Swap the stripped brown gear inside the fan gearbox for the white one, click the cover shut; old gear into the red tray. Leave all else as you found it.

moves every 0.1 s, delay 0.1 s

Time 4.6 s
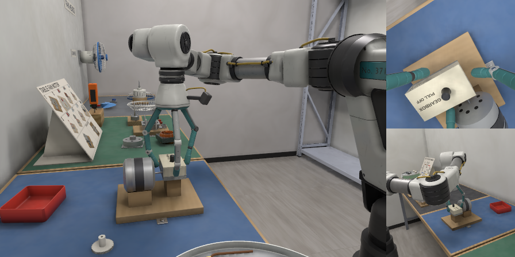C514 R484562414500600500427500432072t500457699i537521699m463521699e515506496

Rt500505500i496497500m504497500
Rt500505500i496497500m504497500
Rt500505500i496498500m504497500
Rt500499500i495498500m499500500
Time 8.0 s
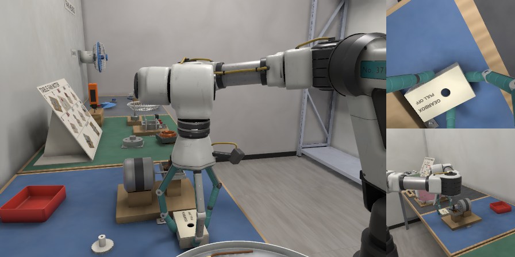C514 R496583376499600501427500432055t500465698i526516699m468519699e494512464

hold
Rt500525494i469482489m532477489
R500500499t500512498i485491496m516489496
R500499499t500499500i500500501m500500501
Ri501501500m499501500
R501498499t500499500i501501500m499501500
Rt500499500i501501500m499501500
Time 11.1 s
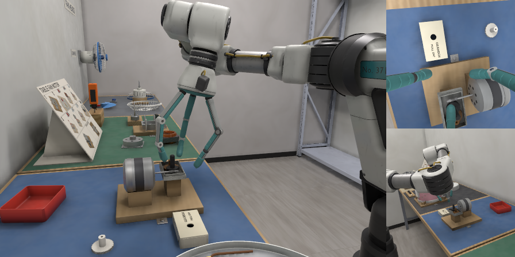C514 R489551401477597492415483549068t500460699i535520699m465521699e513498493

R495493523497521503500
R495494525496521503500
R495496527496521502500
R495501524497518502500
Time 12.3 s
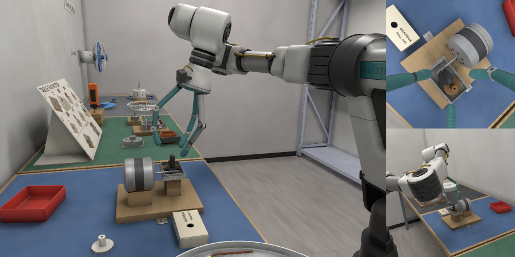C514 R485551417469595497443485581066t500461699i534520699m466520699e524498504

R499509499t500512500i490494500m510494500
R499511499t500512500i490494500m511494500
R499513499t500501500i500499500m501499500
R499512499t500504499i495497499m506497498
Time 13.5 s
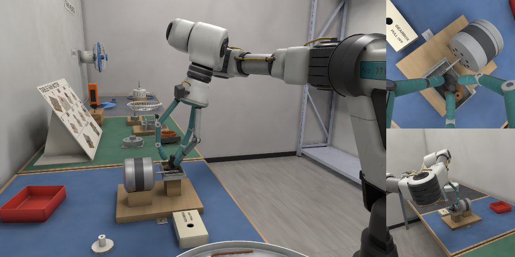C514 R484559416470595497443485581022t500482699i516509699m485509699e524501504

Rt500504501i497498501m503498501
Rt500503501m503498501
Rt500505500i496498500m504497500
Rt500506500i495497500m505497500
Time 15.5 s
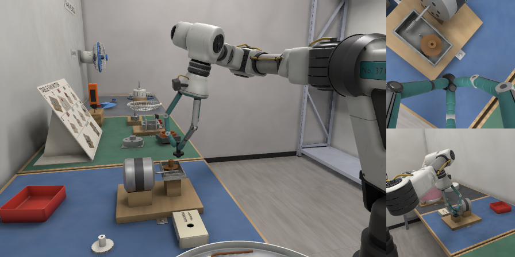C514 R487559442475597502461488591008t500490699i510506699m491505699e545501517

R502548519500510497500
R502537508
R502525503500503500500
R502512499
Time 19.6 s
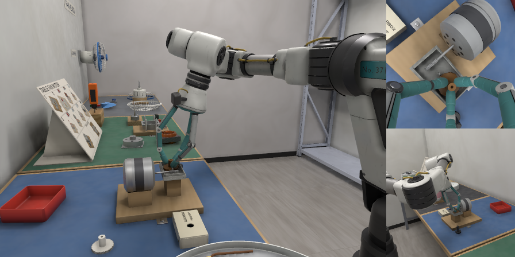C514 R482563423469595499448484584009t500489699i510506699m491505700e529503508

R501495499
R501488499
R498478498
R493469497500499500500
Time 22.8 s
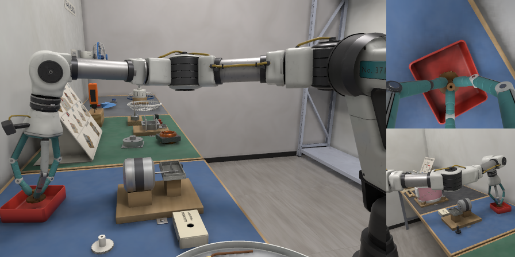C514 R403576404479598497440489579009t500488699i510505699m491504700e492507458

R502513499
hold
hold
hold
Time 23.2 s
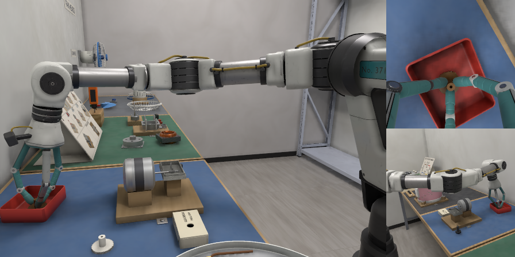C514 R403581404478598497440489579009t500488699i510505699m491504700e492510458

hold
Rt500503499i498499499m502498499
Rt500499500i499500500m500500501
R501498500i501500500m499500500
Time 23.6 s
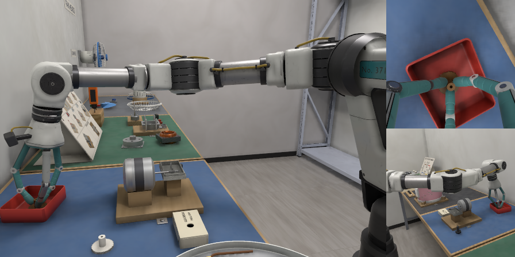C514 R403581404478598497440489579010t500488699i511505699m491504700e492510458

R501497500t500498500i502501500m499501500
R501496499t500498500i502501500m498501499
R502495499t500497500i503502500m497501500
R502489499t500496500i504503500m494504500
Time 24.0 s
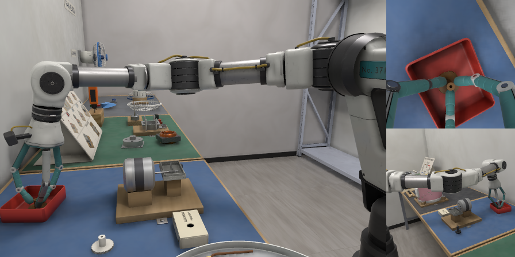C514 R403581404478598497440489579014t500485699i512506699m489506700e492510458

R503482498
R511477493500499501500
R522477486500498502500t500499500
R536480478500495502500
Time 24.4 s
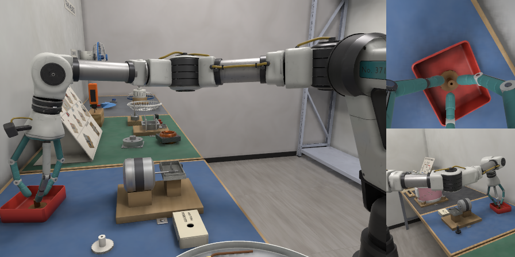C514 R405575402478597497439489579024t500482699i516509699m484509700e492508459

R545484471499493503500
R551487467499492503500
R554491466498491503500
R554494466498491503500
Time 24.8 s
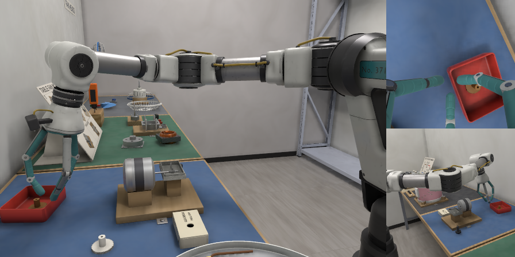C514 R420570392474596494434486574024t500481699i516509699m483509700e494507465

R554496466498490504500
R554498465499490504500
R554501465499491503500
R552505467499492503500e499502498
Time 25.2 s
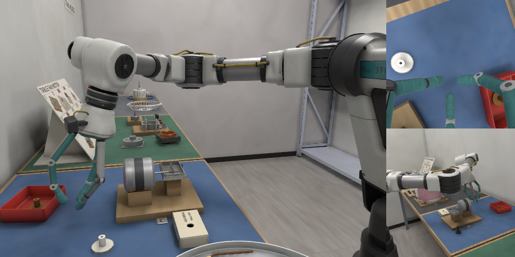C514 R438569380470595489426484566024t500481699i516509699m483509700e496507469

R547509470499493502500
R536512477
R524512485499497501500
R512509492
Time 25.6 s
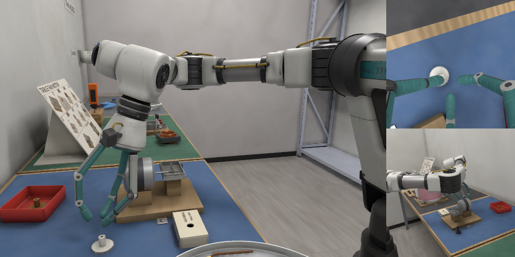C514 R454573370468594486422482560024t500481699i516509699m483509700e495509467

R505504497500499500500
hold
hold
hold
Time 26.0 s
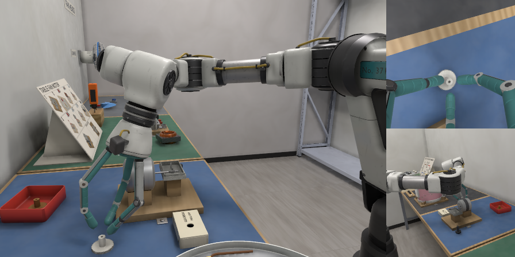C514 R455574369468594486421482559024t500481699i516509699m483509700e495509467

R499507500
R498516500
R497521499
R498519498
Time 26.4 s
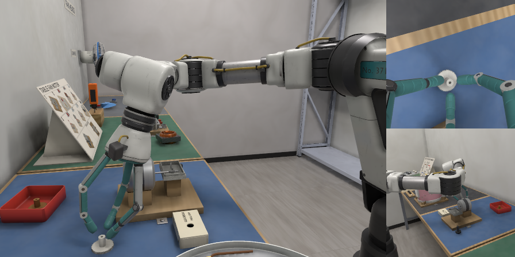C514 R454578369468594486421483559024t500481699i516509699m483509700e495510467

R499511498
R500505499
hold
hold
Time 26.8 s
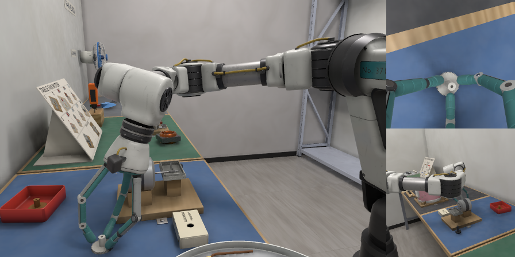C514 R453582369468594486421483559024t500481699i516509699m484509700e495513466

hold
Rt500504500i496498500m505497499
hold
Rt500504500m505497499
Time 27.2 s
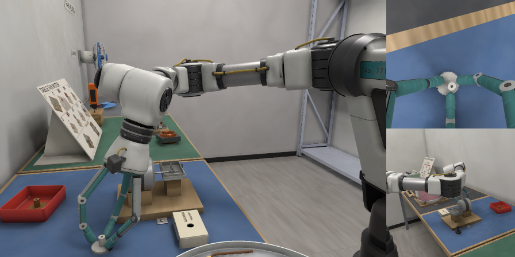C514 R453582369468594486421482559019t500483699i514508699m486508699e495513466

Rt500504500i496498500m504498500
Rt500504500
Rt500504500i496498500m503498500
Rt500501500i499499500m501499500
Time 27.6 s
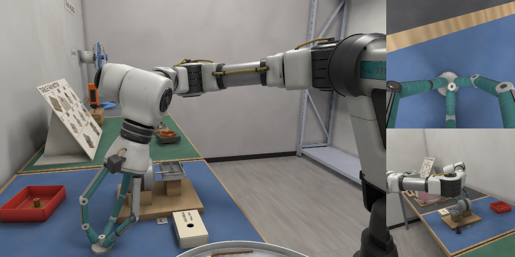C514 R453582369468594486421483559011t500488699i511506700m490506699e495513466

Rt500504498i493496497m506496497
Rt500506497i491495496m509495496
Rt500507498
R501495499500501500500i492495497
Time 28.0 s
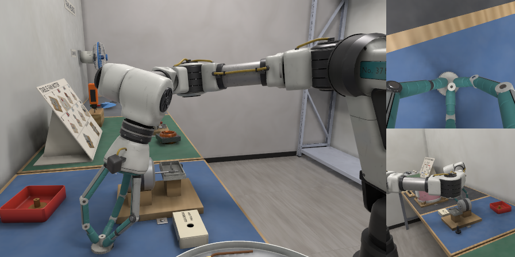C514 R453582369468594486421483559009t500489699i509506699m491505699e495513466

R501487499
R502474501500502500500
R505461505500503499500
R508451512500505499500
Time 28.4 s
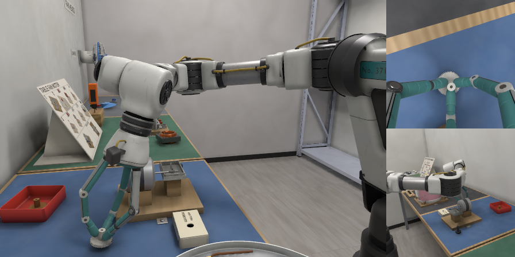C514 R453577369468594486422483561008t500489699i509506699m492505699e495511466

R513447521501507498500
R518448531501508498500
R523452538501509497500
R526459545501510497500
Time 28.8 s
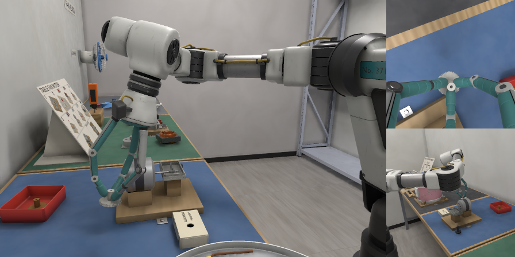C514 R458559378469594489427484567008t500489699i509506699m492505699e497503471

R528467549501510497500
R529474552501511497500
R531481554502511496500
R531488555502510496500e535495543
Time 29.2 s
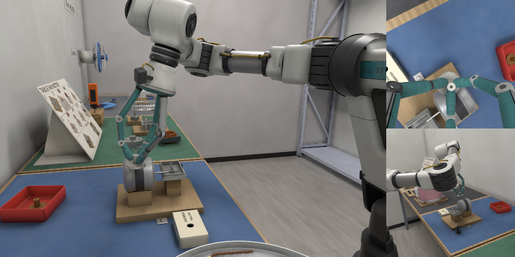C514 R468548395471595493436486575008t500489699i509506699m492505699e504498483

R531497555502509496500e540499545
R530508552501509497500e544505545
R527519546501508498500e544509541
R521526534501506498500
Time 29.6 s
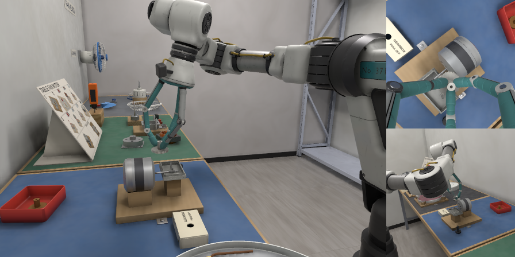C514 R478548415474597497444487582008t500489699i509506699m492505699e517497498

R513526520501504498500
R506520509
hold
hold
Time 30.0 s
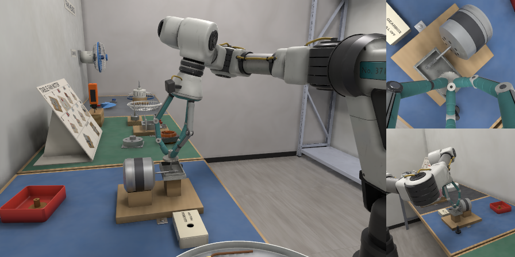C514 R482557423476597499448488584008t500489699i509506699m492505699e527501506

hold
hold
R501500499
R501503500499500501500i493494498m507495498
R501505500
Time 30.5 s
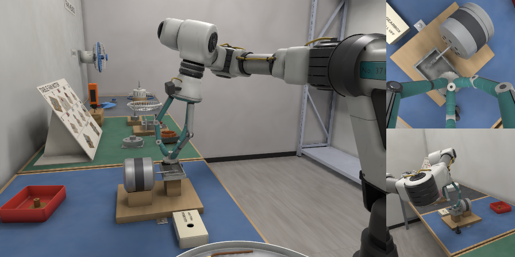C514 R482558423476597499448488584008t500489699i509506699m491505699e527501506

R502506500499500501500
R501505499
R501505499
R501505499
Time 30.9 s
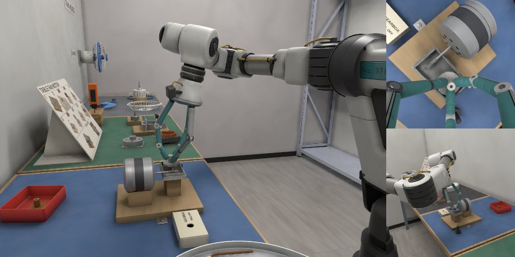C514 R482560423475597498448488585008t500489699i510505700m491505699e528502507

R501505499
R501505499
R501505499
R501505499
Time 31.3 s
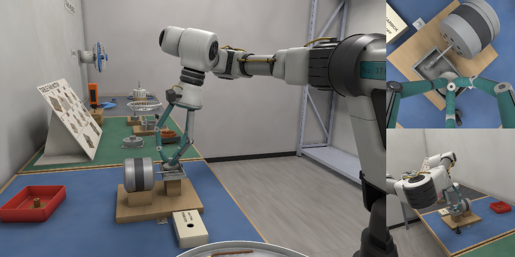C514 R482562423475597498448488585008t500489699i510505700m491505699e529502507

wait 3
Rt500504498i496497498m504497498
R501499499t500501500i499500500m501500500
R501498499t500499500i501500500m499500500
Rt500498500i501501500m498501500
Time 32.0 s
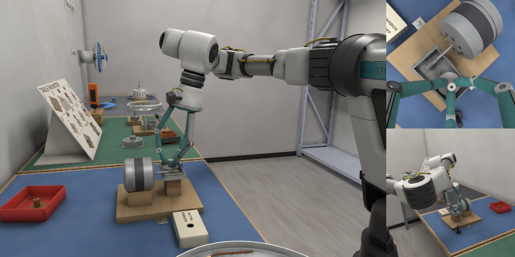C514 R482563423475597498448488585010t500488699i511506700m491506699e529503508

R501497499t500498500i502501500m498501500
R501495499t500497500i502501500m498501500
R501488499t500495500i505503500m494503500
R502482501500501500500
R505479511500503501500t500497500
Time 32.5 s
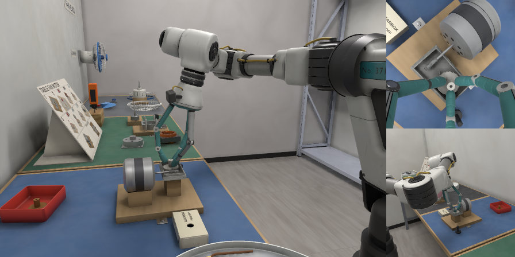C514 R482562423475597498448488585018t500484699i513508700m487507699e529503507

R508483524500506501500
R512494540501510503500
R515507550501514503500
R516521551501516503500
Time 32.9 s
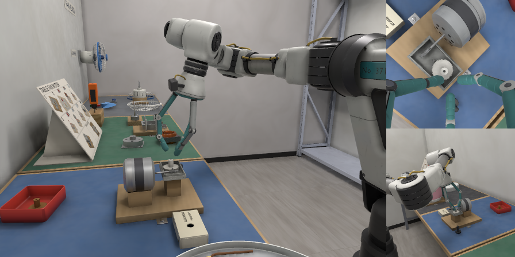C514 R484556430473596499454488588025t500481699i516509700m484509699e535501512

R514529546501515503500
R511531531501511502500
R507526517501507501500
R503516506
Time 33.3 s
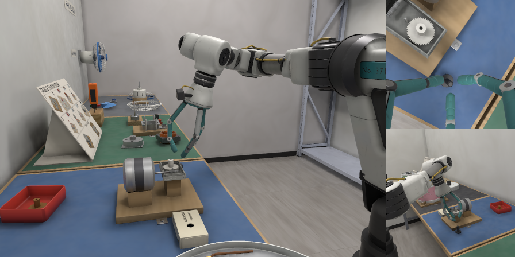C514 R489565447470595505470486594025t500481699i516509700m484509699e554502520

hold
hold
hold
R499507499501500501500
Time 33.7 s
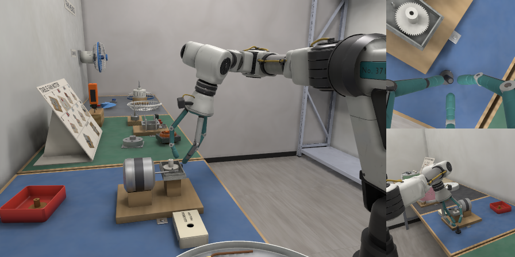C514 R489570449470595506473485595025t500481699i516509700m484509699e556502520

R496516499
R496521499
R496519499
R499512499
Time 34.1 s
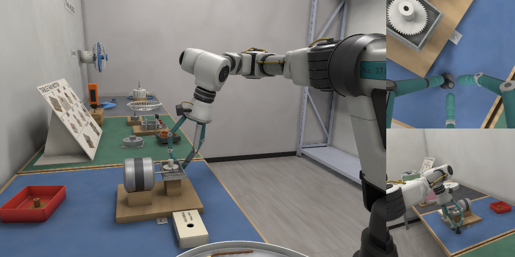C514 R488576449470595507473484595025t500481699i516509700m484509699e554503520

hold
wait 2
Rt500502500i497498500m502499500
Rt500504500i495497500m504498500
Rt500504500i495497500m504498500
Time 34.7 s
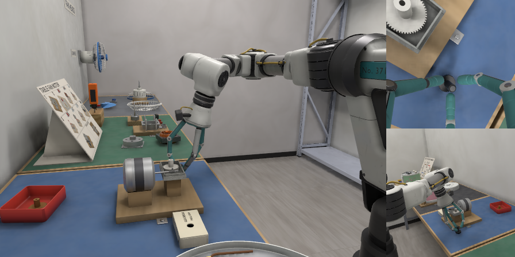C514 R487578449469595507473484595024t500482699i516509700m484509699e554503520

Rt500504500i495497500m504498500
Rt500504500i495497500m504498500
Rt500504500i495497500m504498500
Rt500504500i495497499m504497500
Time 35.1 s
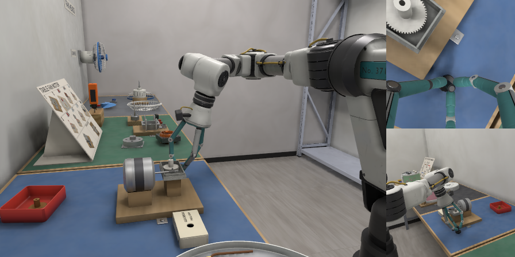C514 R487578449470595507473484595011t500487699i509505700m489506699e554503520

Rt500502499i495497498m504497498
Rt500506497i490494495m509495496
hold
R501497499i492496497
